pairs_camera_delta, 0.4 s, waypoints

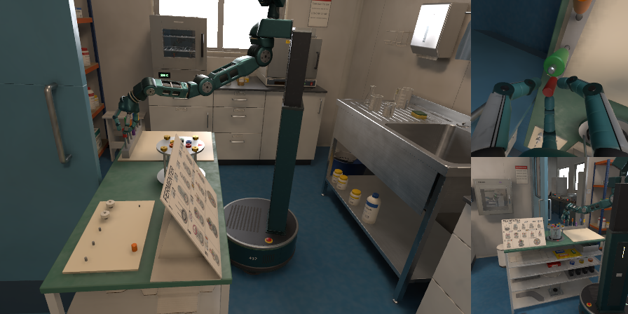R -524 -130 1406, -30 91 30, 95 32 -1, 31, tips 0 -25 153, 20 12 152, -20 12 152. Base. Camera 655, 5 -90 -43

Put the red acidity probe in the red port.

position x=+0 y=+0 z=+0 grip=-11 thumb thumb_x=+0 thumb_y=+7 thumb_z=+0 index index_x=-5 index_y=-3 index_z=+0 middle middle_x=+5 middle_y=-4 middle_z=+0
